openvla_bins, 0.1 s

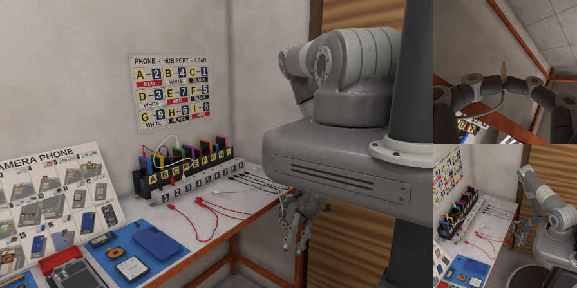R 241 280 984, -57 63 53, 0 64 -77, 1, tips 0 -15 157, 30 126 155, 0 10 160, -30 126 155. Base. Camera 1267, -4 -96 -27

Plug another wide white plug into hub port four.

128 124 127 128 128 128 1 128 128 128 128 128 128 128 128 128 128 128 128 128 128 128
